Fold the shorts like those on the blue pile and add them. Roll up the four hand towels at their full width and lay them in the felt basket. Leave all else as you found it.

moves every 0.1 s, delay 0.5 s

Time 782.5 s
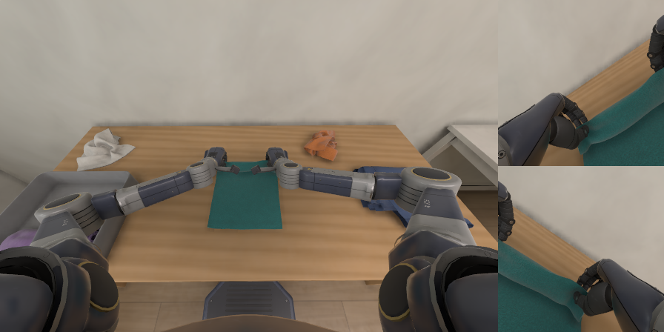C551 R522641367490593536499464593005t517541622i521561626m504561626r488556622l472558609e598582298 L471641368510593536498536407003t518459623i521440626m505442625r487445622l473445610e397594288 E500552

R500504485504500500500i499489496r500499500 L500505485504500500500
R500506485m500494497 L500506484
R500508485499500500500t500510496 L500507484499500500500
R501509486496500500500 L500508485496500500500
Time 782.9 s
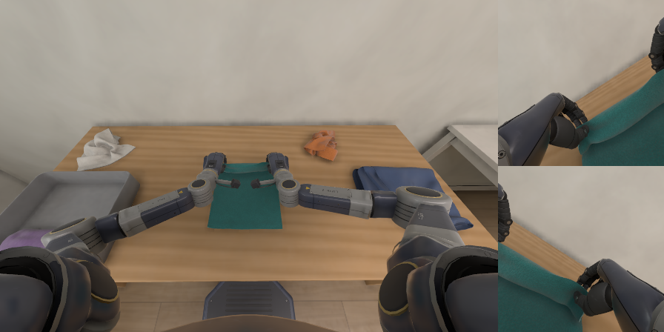C551 R522641364490584553501447585005t517542622i521562626m504561626r488556622l473557609e599592291 L472641364510584553500553415003t518458623i521440626m505442625r487446622l473445610e397604277 E500552

R501507488496500500500m500494498 L499507487496500500500
R500505490497500500500 L499505490497500501500
R500503493 L500503493
L500501497499500500500
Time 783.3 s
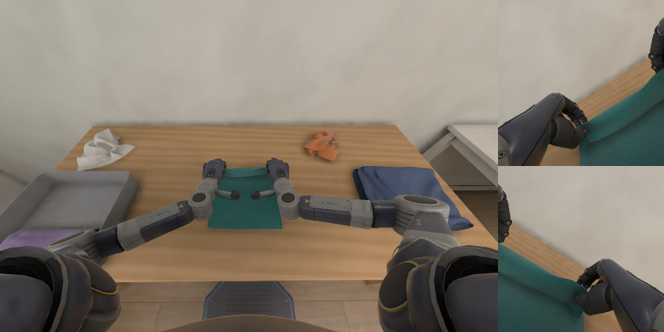C551 R521643358490582557501443582004t517542622i521562626m504561626r487555622l473557609e600596288 L472643358511582557500557418003t518458623i521440626m505442625r487446622l473445610e397608270 E500552

hold
Rl500499500
hold
R501499499503500500500e499499501 L499499499504500500500t499490497i499510497
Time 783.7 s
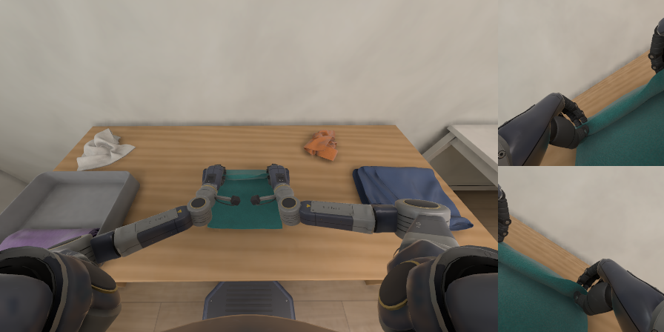C551 R521646354490584553501447585004t517542622i521562626m504561626r487555622l473557609e600597286 L472646353510584553500553415003t518459623i521440626m505442625r487446622l473445610e396609268 E500552

R501499499508500500500 L498499499508499500500t499491497i499509497
R501500499510501500500 L499500498510499499500t499492497m500504499
R502500498510501501500t500509497 L499500499511499499500
R502499499503500500500t500508497i499490497m500495498 L498499499503500500500t499494498i500508498
R502499500493500499500t500507497 L498499500493500501500t498499500i500506499m500502499r500498500l500497500
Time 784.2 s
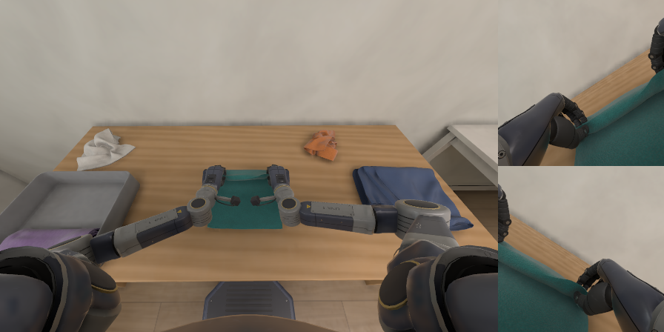C551 R521647353490584553501447585004t517542622i521562626m504561626r487555622l473556609e600597285 L472647353510585552500553415003t517459623i521440626m505442625r487446622l473445610e396609268 E500552

R501498501487500499500 L499498501487501501500t498504501i500503499m500500499r500496500l500495500e494489516
R501498501486499499500t500507497i500491497r500499500 L499498501485501501500t497505501i500501499m500499500r500495500l500494500
R501498500486499499500t500506499i500493498m500497499r500500499l500501500e504483511 L499498500486501501500t497506501i500500499m500498500r500495500l500495500
R500498499487499500500t499501500i500496499m500498499r500502500l500503500 L499498499488501501500t497504500
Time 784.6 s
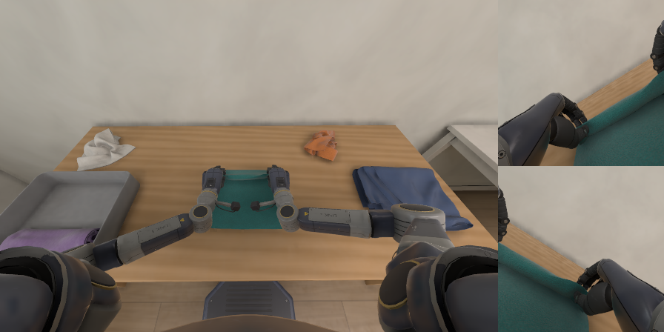C551 R522646353490577563502437577004t517542622i521562626m504561626r487555622l473556609e600600284 L471646353511576564501564423003t517459623i521440626m504442626r487446622l473445610e397612263 E500552

R500499499488499500500t498496501i500499500m501500500r500505500l500505500 L500498499488501501500t497502500
R500499499489498499500t498494501i500500499m500501500r500506500l500506500 L501499499488502501500t498501499i500499499m499499499r500499500l500498500
R500499499490499499500t498493501i500501500m500503500r500505500l500505500 L501499499490501500500t498501499i500498499m499498499r500498500l500498500
R500499499491499500500t499494501i500502500e499485510 L500499499491501500500t499501499
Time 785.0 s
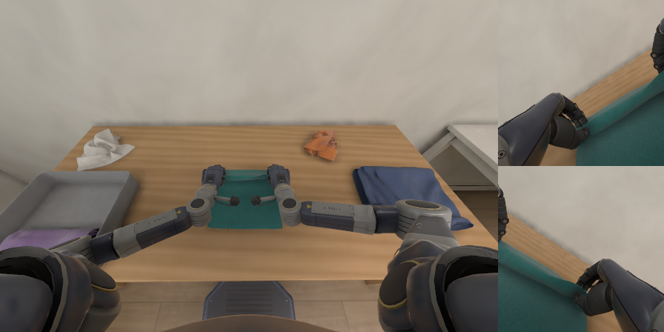C551 R522646353490585551500449586005t517540623i521560626m504560625r488555622l473556609e601596286 L471646353510586551500551414008t517464624i521441626m504441625r487443622l473441609e395608268 E500552

R499499499491499500500t499497500i500501500m500501500l500502500 L500500499491501500500i500499501m500499500
R499499499491499500500t500499500i500501500m500501500r500502500l500502500 L500499499491501501500t501499500i500498501r500502500l500502500e499485516
R500499499490499499500t500499500i500502500m500502500r500503500l500503500 L500499499490501501500r500502500l500501500
R500499500489499499500t501500500r500502500l500502500 L500499499489501501500t501500500i500498500m500499500r500499500l500499500
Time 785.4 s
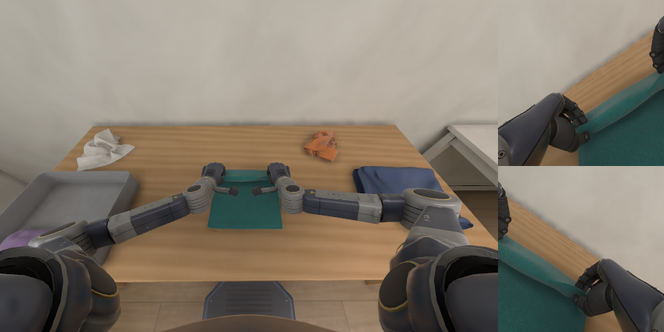C551 R522647353490593534499465594010t516535624i521560625m504560625r488559622l473561609e602590290 L471646353510594534498534406014t514469625i521440625m504439626r487440622l472438610e394602276 E500552

R500500499488499500500t500497500i500504500m500503500r500504500l500504500 L501500499489501500500t501503500i500497500m500497500r500495500l500494500
R500499498489499500500t500499500i500501500m500501500r500501500l500501500 L501500499489501500500t501502500i500498500l500495500
R500498498493499499500t500498500i500502500m500502500r500503500l500502500 L500498498492501500500t501503500i500498500m501496500r500495500l500496500
R500497499497500500500t500499500 L500497498
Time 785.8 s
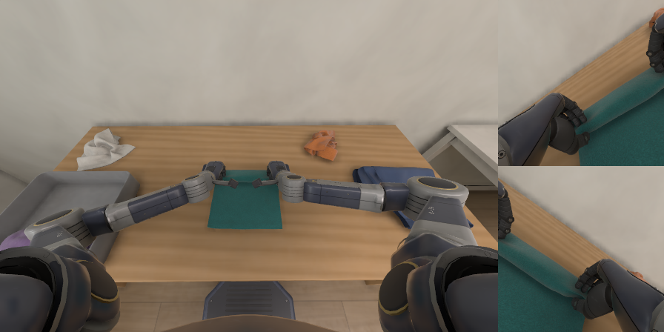C551 R522647352490597521497479598016t515530625i521562625m504562625r487562622l473564609e602584293 L471647352510597521496521402017t513470624i521438625m504438625r487438622l472437610e393597281 E500552

R500496499498500500500 L500496499498500500500
R500495499498500500500i500501500 L500496499
R500495500e499493503 L500496500e500494504
R500495500501500500500 L500495500501500500500m500501500
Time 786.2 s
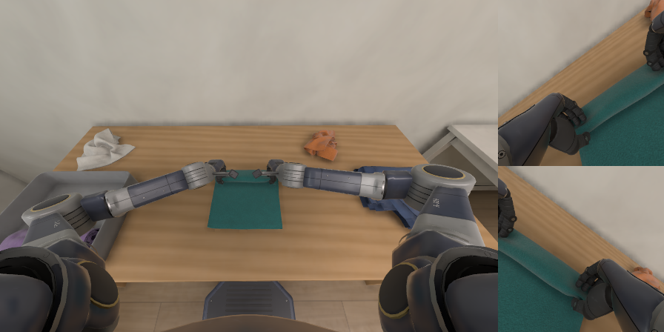C551 R522647351491600504496496600021t515529625i521565625m504565625r487566622l473568609e601578297 L471647351509600504495504400021t515471624i521435625m504435625r487436622l472433610e394591287 E500552

R500495500502500500500 L500494500
R500495500502500500500t500499500i500501500m500501500l500501500 L500494500502500500500t500501500i500499500m499500500r500499500l500498500
R500493502r500501500 L500493502
R500492505501500500500 L500492506t500502500i500498500m500499500
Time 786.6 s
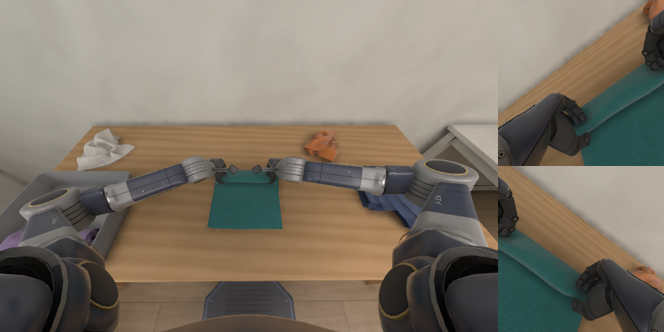C551 R522646351491600499495500600023t515528625i521566625m504566625r487567622l473568609e600576298 L471646351509600499494500400024t515472624i521434625m505433625r487433622l472432610e394589289 E500552

R500491508501500500500t500498500i500501500m500501500l500502500 L500491508501500500500m500499500
R500491509501500500500m500501500 L500492508
R500493506 L500494505
L500496502
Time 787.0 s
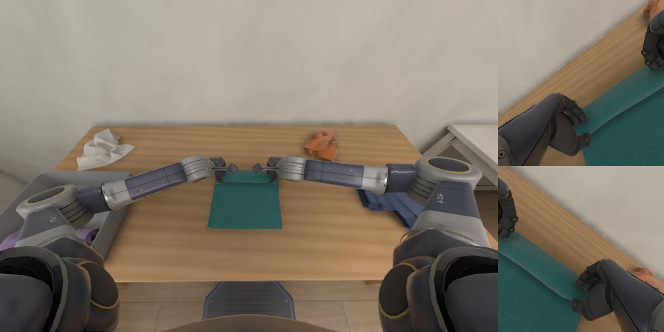C551 R522644351491600501495499600024t515528625i521566625m504566625r487567622l473568609e601574298 L471643351509600501494501400024t515472624i521434625m504433625r487433622l472432610e394588289 E500552

hold
hold
L500500499
R501500500 L500500500
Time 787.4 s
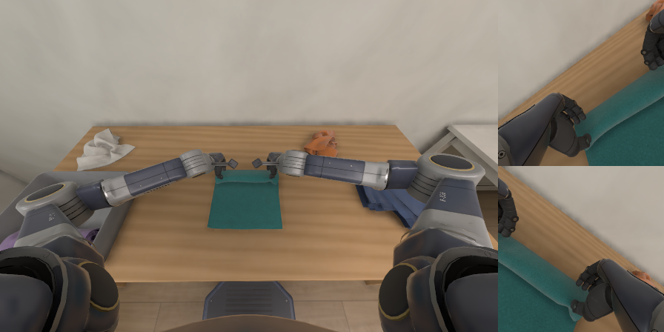C551 R522641354491600502495497600026t515526625i521568625m504567625r487568622l472570609e600573299 L471640354509600502494502400027t515474624i521432625m504432625r487432622l472430610e394586291 E500552

R501500501 L500500501 B498500500
R500500503 L500500503 B496500500
R500499504 L500499504 B494500500
R500498506 L500498506 B492500500
R500499508e495496505 L501499508 B491501500
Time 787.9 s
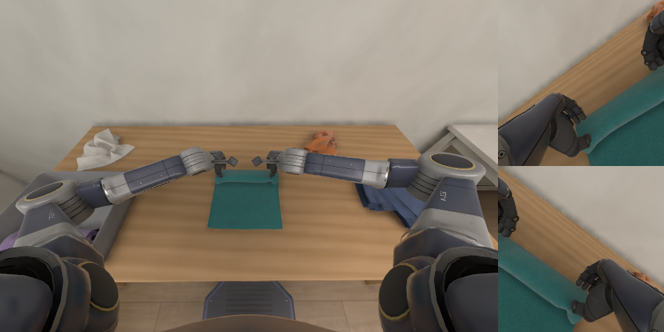C551 R522639355491600502495497600027t514525625i521568625m504568625r487568622l472571609e600572299 L471639355509600502494503400027t515474624i521432625m504432625r487432622l472430610e394585291 E500552

R500499509 L501499509 B490501500
R500499512 L500500511 B488500500
R500499512 L500500512e505495508 B487500500
R501499512 L501499512 B486501500
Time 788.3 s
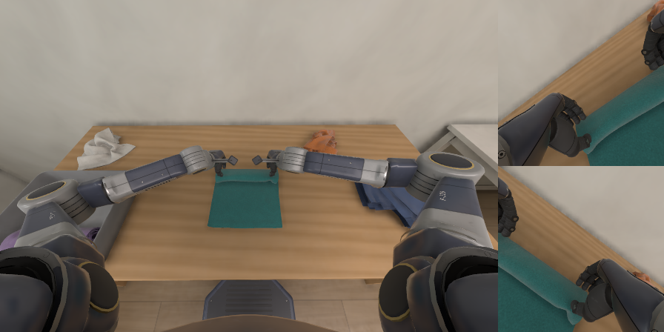C551 R522640357491600502495497600027t514525625i521568625m504568625r487568622l472571609e600572299 L471640357509600502494502400027t515474624i521432625m504432625r487432622l472430610e395585291 E500552

R501499514 L501499513 B485501500
R500499514 L500499514 B484501500
R500499514e494497505 L500499515 B484500500
R501500515e492498506 L501499515 B484500500
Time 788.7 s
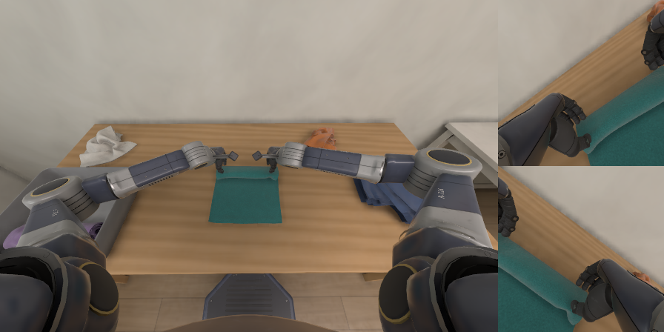C551 R522640361491600502495497600027t515525625i521568625m504568625r487568622l472571609e599571301 L471640362509600502494502400027t515474624i521432625m504432625r487432622l472430610e397585293 E500552

R501500515e492498506 L501499515 B484501500
R501499514 L500499514 B484501500
R500498514 L500499513 B485500500
R500499513 L500499513 B486500500
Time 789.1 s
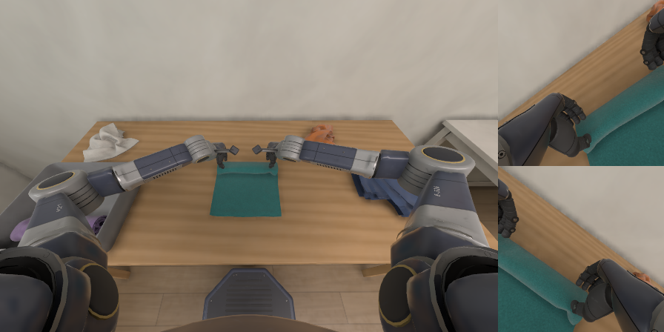C551 R522639368491600502495497600027t515525625i521568625m504568625r487568622l472571609e596571303 L471639368509600502494502400027t515474624i521432625m504432625r487432622l472430610e399583297 E500552

R501500512 L501500512 B487501500
R501500511 L501499511 B488501500
R500499510 L500499510 B489501500
R500499508 L500499509 B490500500
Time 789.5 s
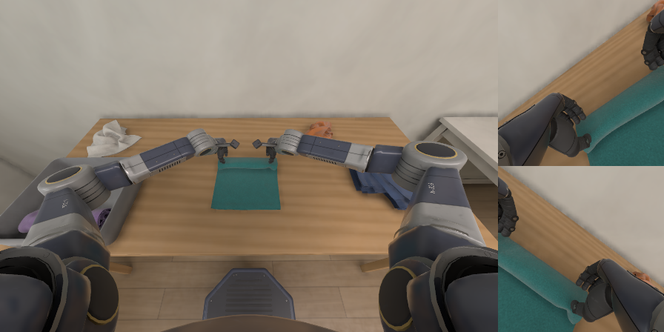C551 R523640375491600502495497600027t514525625i521568625m504568625r487568622l472571609e593570305 L472639375509600502494502400027t515474624i521432625m504432625r487432622l472430610e402582300 E500552

R500499506 L500499507e505496505 B492500500
R501499505 L501499505 B494500500
R501499504 L500500503 B495500499
R500500502 L500500501
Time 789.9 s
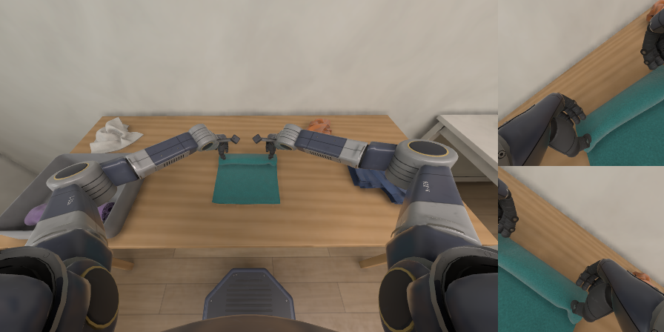C551 R523640381491600502495497600027t515525625i521568625m504568625r487568622l472571609e591570307 L472639381509600502494502400027t515474624i521432625m504432625r487432622l472430610e405582302 E500552

hold
hold
R500500501499500500500 L500500501499500500500t500502500i500499500m500498500r500498500l500498500
R500504506495500500500t500495500i500505500m500505500r500505500l500505500 L501504507495500501500t500505500i500495500m500495500r500495500l500495500
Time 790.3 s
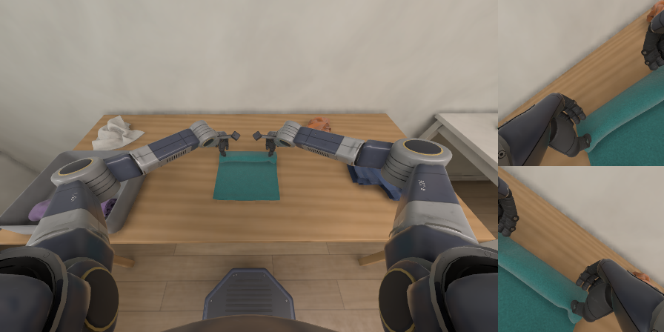C551 R523639384491600502495497600027t515525625i521568625m504568625r487568622l472571609e589570308 L472639384509600502494503400027t515474624i521432625m504432625r487432622l472430610e407581304 E500552

R499508513491499499500 L503509514492501501500
R498511517489499499500 L504511518490501501500
R498512516490499499500t501500500i499500500m501500500r500501500l500500499 L503511518490500501500t500500501i499500500m500501500r501500500l500500499
R499512509493499500500i500499500m500499500r500499500l500499500 L502511510493500500500t500499500i500501500m500501500r500501500l500501500
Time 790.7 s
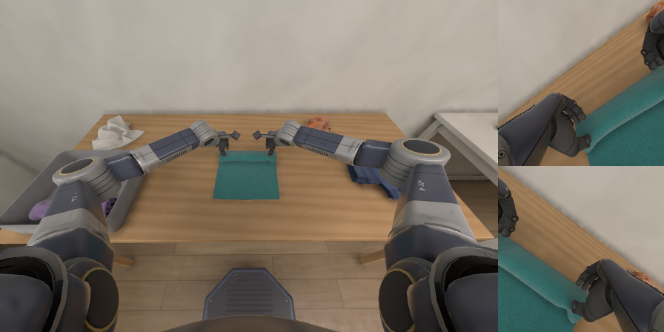C551 R523640385491600502495497600027t515525625i521568625m504568625r487568622l472571609e589570308 L472639385509600502494503400027t515474624i521432625m504432625r487432622l472430610e407581304 E500552

R500512502495499500500t501503500r500497500l500497500 L501512502495501500500t500499500i500501500m500499500
R500513499495500500500t500501500i500499500m500499500r500499500l500499500 L500513499495501500500t500494499i500503500m500501500r500506500l500505500
R500512498495500499500 L500513498495500500500t500499500i500501500r500501500l500501500
R500508499 L499509498
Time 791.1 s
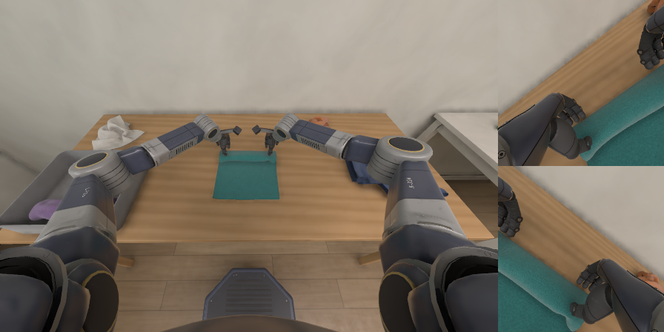C551 R523643390492599490495509599036t514521625i521572625m504572625r487573622l472575609e581572312 L473643390508599491493491401037t515479624i521427625m504427625r487427622l472425610e415580309 E500552

Lt500498500i500502500r500503500l500503500
L499502499500500501500t499501500i500499500r500499500l500499500
Lt498501500
Rt500502499 Li500499500
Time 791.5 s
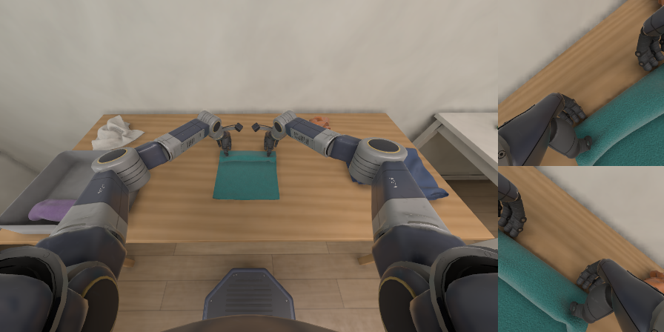C551 R522649392492598480493519598034t515523625i521572625m504571625r487571622l472573609e573575314 L473649393508598480492481402035t515477624i521429625m504428625r487429622l472427609e423581312 E500552

Rr500496500l500497500 Lt498499500i500502500m500502500r500501500l500501500
R500501498500500500500t501508498i500496499m500498499r500494500l500494500 L499502498500500500500t499497500m500501500r500505500l500505500
R500501499499500500500t501514498i500493499m500496499 L499502498499500500500t499498500i500503500m500503500r500503500l500503500
R500501499498500500500t502518496i500491498m500495498 L499502499498500501500t499497500i500503500m500504500r500503500l501502500
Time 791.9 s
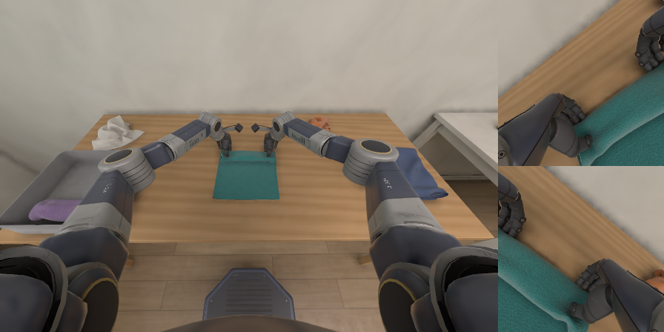C551 R522651392493597477493522597034t515522625i521571625m504571625r487572622l472573609e571576314 L474651393508597478493478403031t517476624i521431625m504429625r487432622l472430609e425582313 E500552

R500501499498500500500t501514497m500496499r500498500 L499502499498501501500t499498500m500501500r500503500l501503500
R500500499498500500500t501511497i500494499m500496500r500497500l500497500 L499502499498501500500t499491499i500505499m500501500r500504500l500504500
R500500499497500500500m500497500 L499502499498500500500t500484496i500508498m500503499r500504500l500504500
R500500499497500500500t500506498i500495499m500497500r500497500l500497500 L499502499497500501500t500483496i500508498l500503500
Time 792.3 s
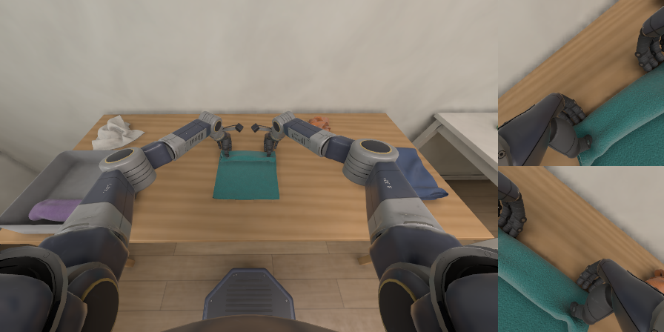C551 R522651392493597477493522597032t515523624i521570625m504571625r487569622l472571609e571576314 L474650393508597477493478403031t516476624i521431625m504431625r487431622l472429609e426582313 E500552

R499501499497499500500t500505499i500495499m500497500r500497500l500497500 L498502499497500501500t500485496i500506498m500504499r500502500l500503500
R500501499t500505499m500497500 Lt500489497i500505499m500503499r500502500
Ri500496499m500497500r500497500l500498500 L499501499500500500500r500503500l500502500
Rt500505498i500495499m500497499l500498500 L499501499t499490497m500503500l500502500
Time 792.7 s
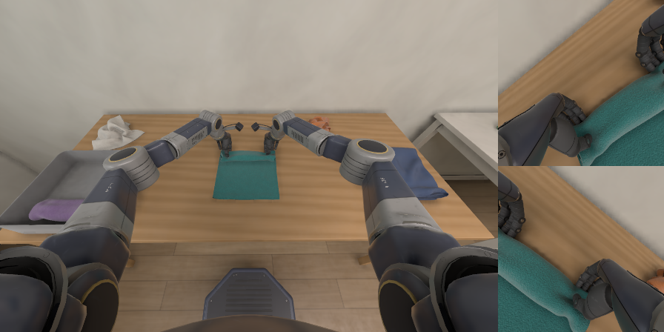C551 R522651392493596474493526596012t516537621i521563624m504566624r487565622l472567609e569577315 L474651393507596474492474404026t517475624i521434625m504433625r487435622l473433609e428581314 E500552

Rt500505498r500498500l500498500 Lt500489497i499505499m500503500r500502500
Rt500506499m500498500r500498500l500498500 Lm500503500r500502500l500502500
Rm500498500 Li499506498m500503499
Ri499495499l500499500 Lt500489496m500504499r500502500l500502500
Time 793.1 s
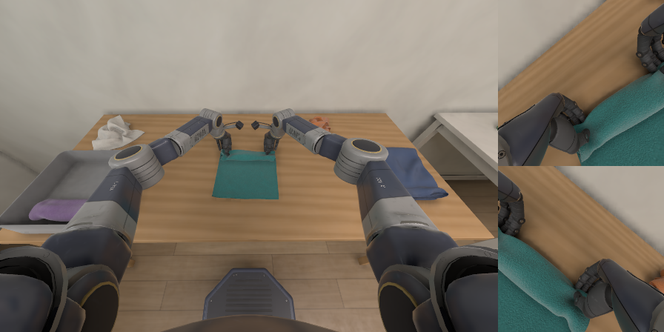C551 R522651392493595470492530595005t517541621i521560624m504563624r487561622l472563609e566577315 L473651392507595470492470405013t517466623i521440624m504436624r487438622l472437609e431581314 E500552

Rt500507497i499493498m500497499r500498500l501498500 Li500507498r500502500
hold
Rm500497499 Lt500490497
Rl500499500 Lr500501500l500501500
Lt500489497
L499501498501500500500i500507498m500503500r500501500
